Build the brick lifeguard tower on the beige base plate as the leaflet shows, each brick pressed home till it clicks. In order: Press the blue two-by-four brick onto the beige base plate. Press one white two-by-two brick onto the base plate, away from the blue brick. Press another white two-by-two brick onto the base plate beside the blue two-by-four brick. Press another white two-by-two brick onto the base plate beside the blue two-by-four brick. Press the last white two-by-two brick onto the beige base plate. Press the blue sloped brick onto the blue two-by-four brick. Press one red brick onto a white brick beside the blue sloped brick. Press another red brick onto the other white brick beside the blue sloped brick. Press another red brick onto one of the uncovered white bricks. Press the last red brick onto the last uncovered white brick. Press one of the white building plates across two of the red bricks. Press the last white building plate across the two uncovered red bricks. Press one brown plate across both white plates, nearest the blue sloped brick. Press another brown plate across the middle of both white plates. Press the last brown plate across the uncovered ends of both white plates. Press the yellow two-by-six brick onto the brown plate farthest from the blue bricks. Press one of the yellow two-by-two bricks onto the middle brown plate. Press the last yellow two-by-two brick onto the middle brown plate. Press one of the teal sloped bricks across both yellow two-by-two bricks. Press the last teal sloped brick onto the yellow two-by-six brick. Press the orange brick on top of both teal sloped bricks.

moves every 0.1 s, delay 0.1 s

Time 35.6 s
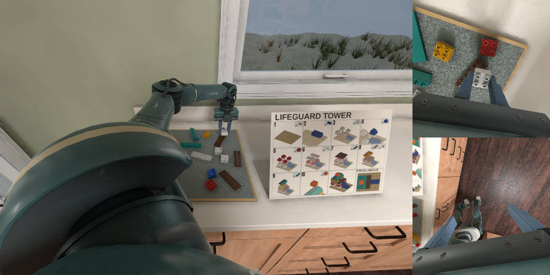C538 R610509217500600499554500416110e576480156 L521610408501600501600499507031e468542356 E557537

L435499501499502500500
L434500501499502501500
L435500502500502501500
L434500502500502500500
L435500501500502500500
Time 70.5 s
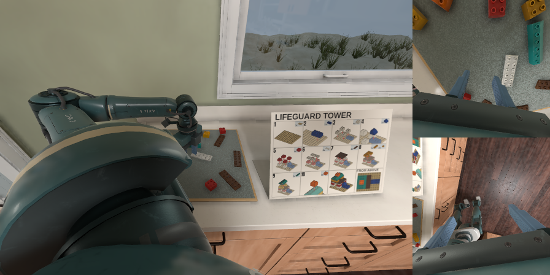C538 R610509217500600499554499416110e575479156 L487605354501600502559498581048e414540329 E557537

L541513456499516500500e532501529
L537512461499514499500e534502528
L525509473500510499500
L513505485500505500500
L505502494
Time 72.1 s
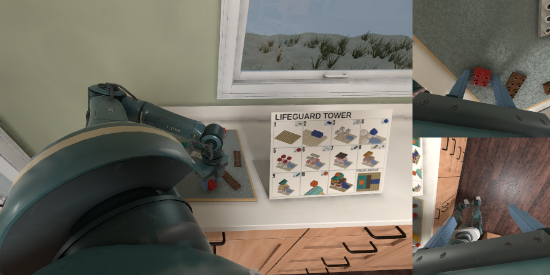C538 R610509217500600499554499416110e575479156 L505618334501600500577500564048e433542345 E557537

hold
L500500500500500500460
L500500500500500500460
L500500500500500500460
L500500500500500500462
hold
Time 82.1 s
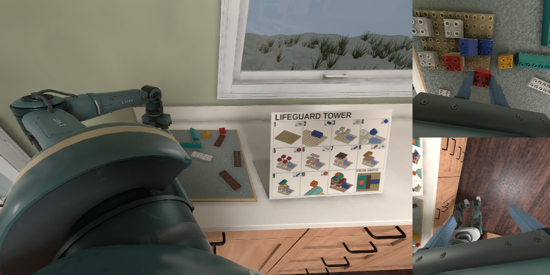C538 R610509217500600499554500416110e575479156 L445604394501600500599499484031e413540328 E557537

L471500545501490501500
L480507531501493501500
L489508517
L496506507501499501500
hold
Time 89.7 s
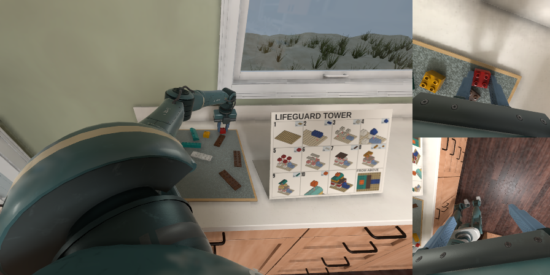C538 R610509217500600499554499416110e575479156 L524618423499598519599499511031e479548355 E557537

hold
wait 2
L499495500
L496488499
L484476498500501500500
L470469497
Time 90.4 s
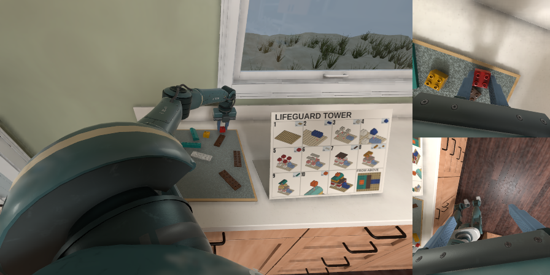C538 R610509217500600499554499416110e575479156 L523614423498598519599500510031e477547355 E557537

L454472495499501500500
L444481493499502500500
L439491492499503500500
L438497492
L437500492500502500500
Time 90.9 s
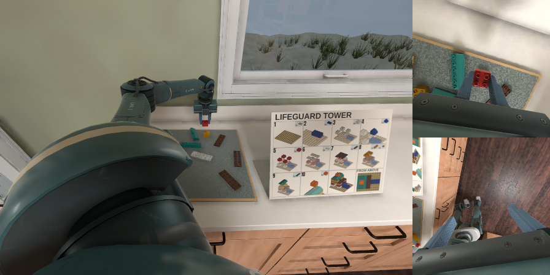C538 R610509217500600499554500416110e575479156 L496604420499598519600499507031e451541353 E557537

L438500492500503500500
L438500492
L438500493499502500500
Re501500500 L437500493500502500500e467500476
L437500492500503500500e470502476
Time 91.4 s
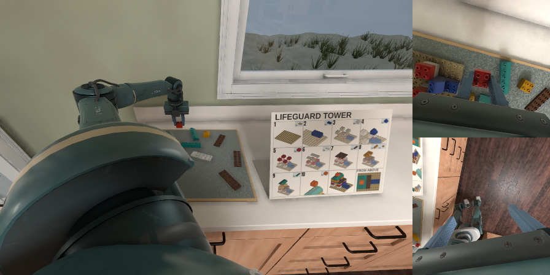C538 R610509217500600499554500416110e575479156 L463604416500598519600499503031e428540342 E557537

L438500492
L438499493500502500500
L439499493500502501500
L443500493500502501500e486502482
L455500494500502500500
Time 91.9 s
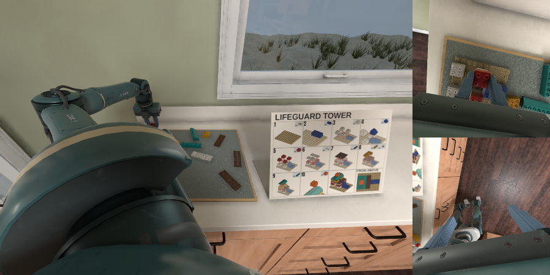C538 R610509217500600499554500416110e576479156 L428604412500598519600500498031e414540328 E557537

L469501496
L484504499
L494509500
L499512500
L500511500
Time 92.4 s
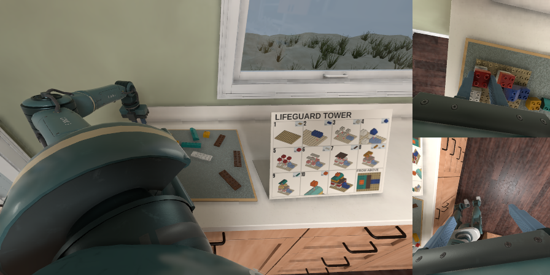C538 R610509217500600499554500416110e576479156 L419606411501598519600500497031e412541326 E557537

L500507500
hold
hold
hold
L500502500
L499505501
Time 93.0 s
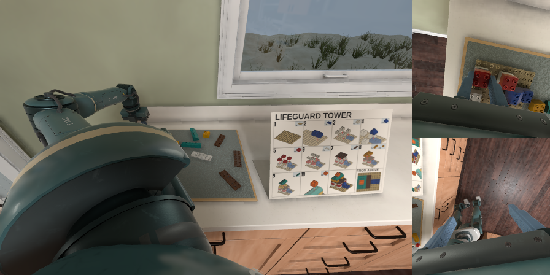C538 R610509217500600499554499416110e576479156 L419609411501598519600500497031e412541327 E557537

L499506501
L499505500
L500502498
L500501497
L501501500
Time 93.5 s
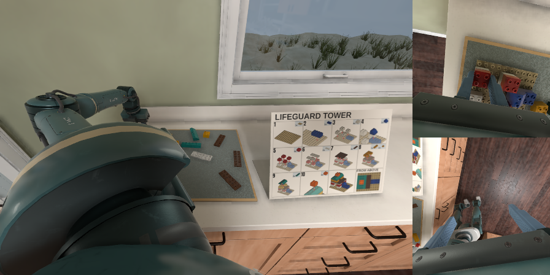C538 R610509217500600499554499416110e576479156 L419611411501598519600500497031e412542327 E557537

L501501502
L500500502
L497501501
L498506500
L499510498
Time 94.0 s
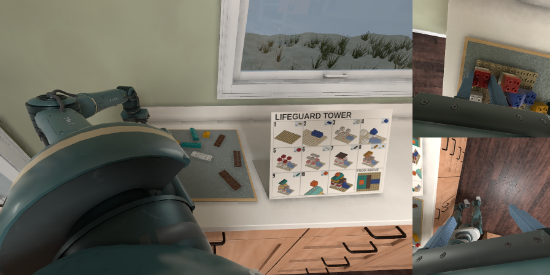C538 R610509217500600499554500416110e575479156 L418611412501598519600499497031e413542327 E557537

L500510498499501501500
hold
hold
L500504499
L500500500
L500500500499500500500
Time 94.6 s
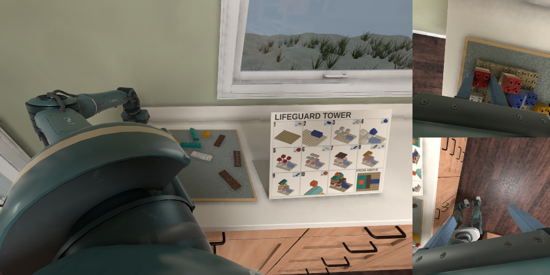C538 R610509217500600499554500416110e576479156 L418611412501598519600500496031e413541327 E557537

L500500500500500500510
hold
hold
hold
hold
hold
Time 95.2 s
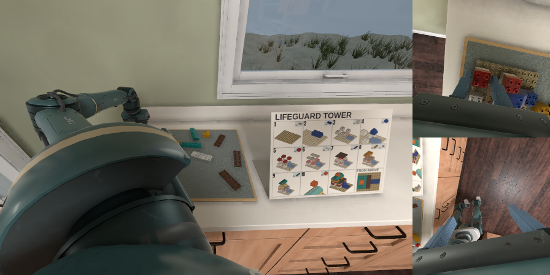C538 R610509217500600499554499416110e576479156 L418612412501598519600500496041e413541327 E557537

L500494500e499503499
L500488500
L500484499
L501484496499500500507
L505489487
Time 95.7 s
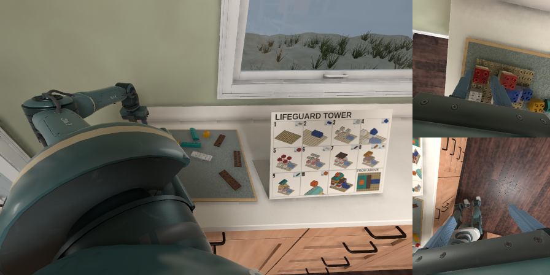C538 R610509217500600499554499416110e576479156 L419606411501598519600500496042e412541326 E557537

L510496476498501500500
L516500461497502500500e481497473
L520500450497503500500e479497464
L523500444496503500500e480497462
L523500442496503500500
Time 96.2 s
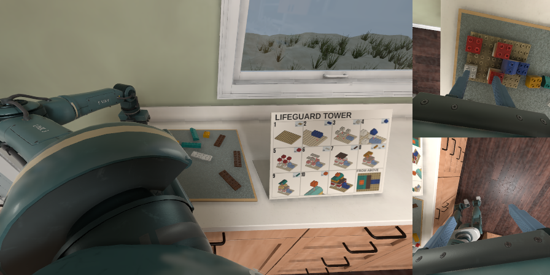C538 R610509217500600499554499416110e576479156 L426605393501599515600500493048e404540315 E557537

L523501441495503500500
L523501441495503499500e489494467
L524503441495503499500e491496468
L524505442496503500500e493495470
L524508441495503500500e495495473
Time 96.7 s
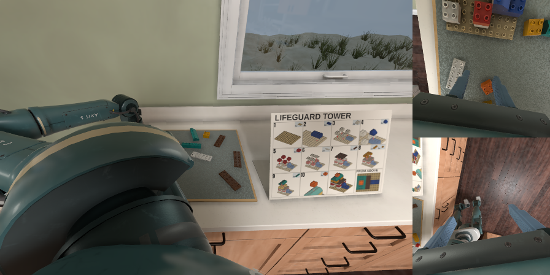C538 R610509217500600499554499416110e576479156 L438606362501600508599500488048e398536297 E557537

L523509442495503500500e496494475
L521510447496503500500
L518510455496503500500e500481489
L512507470e502480497
L507504483e503483502
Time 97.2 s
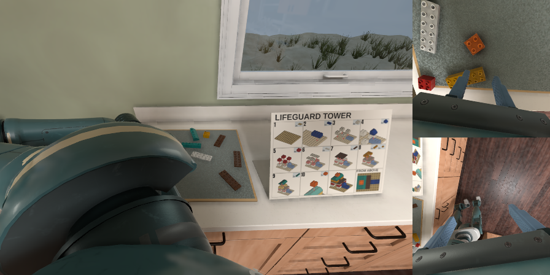C538 R610509217500600499554499416110e576479156 L448610334500600502598500482048e396529285 E557537

L503502494
hold
hold
hold
L500500500 B496501500
B486506500
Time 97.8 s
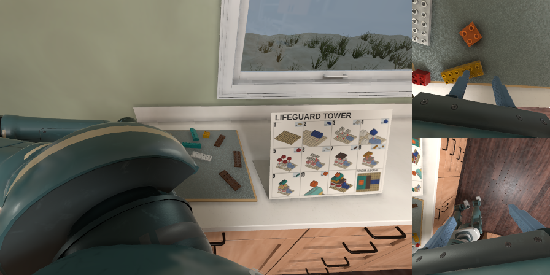C538 R610509217500600499554499416110e575479156 L449611333501600501598500483048e396527286 E557537

B472512500
B458518500
B450521500
B447522500
B450521500
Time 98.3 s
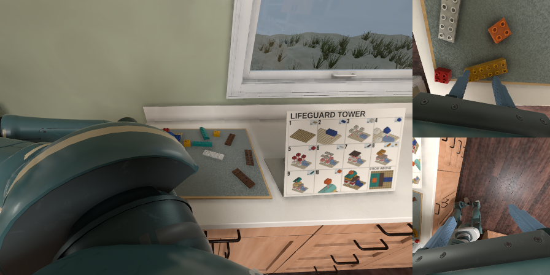C538 R610509217500600499554500416110e573479155 L449611333501600501598499482048e394527285 E557537

B458518500
B470513500
B485506500
hold
hold
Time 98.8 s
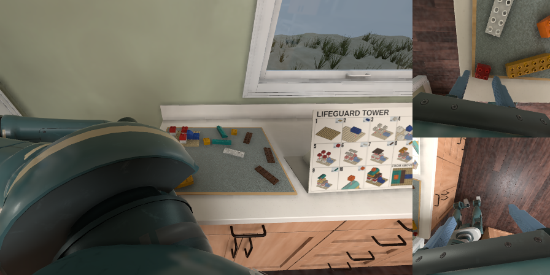C538 R610509217501600499554499416110e577479156 L450611333501600501598499482048e398527286 E557537

hold
hold
hold
hold
hold
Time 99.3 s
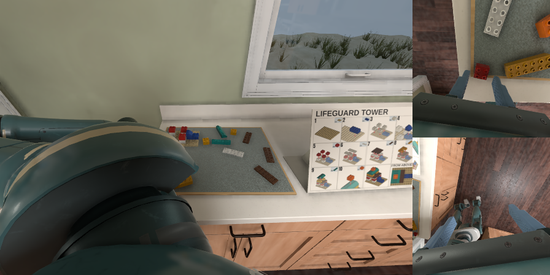C538 R610509217500600499554499416110e576479156 L449611333501600501598499482048e397527286 E557537

hold
L500507500e502494507
L500513500500501500500e505489515
L500515499e504490514
L500513500e503493512
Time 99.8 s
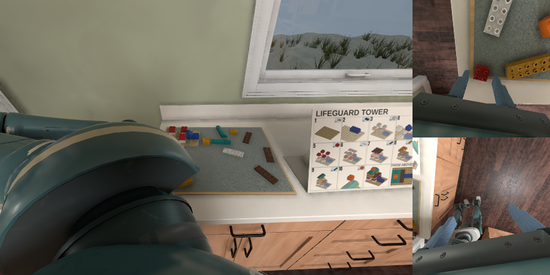C538 R610509217500600499554499416110e576479156 L449615333501600501598500482048e398524290 E557537

L500511500e503495511
L500509500e503496510
L500505500e502497506
hold
hold
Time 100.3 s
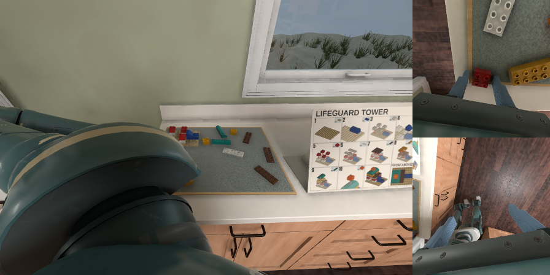C538 R610509217500600499554499416110e576479156 L449619333501600501598499482048e399522294 E557537

L500500500500500500460
L500500500500500500460e502496503
L500501500500500500460e503494505
L500500500500500500467
hold
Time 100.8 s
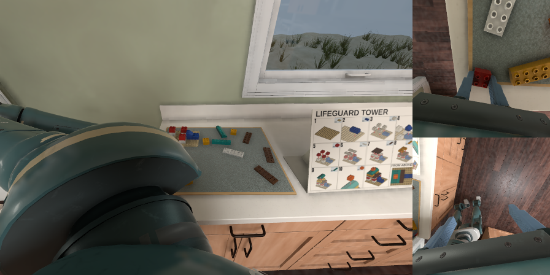C538 R610509217500600499554500416110e576480156 L449619333501600501598499482031e400521295 E557537

hold
hold
hold
L500494505
L501487512500499500500
L502480529500498500500
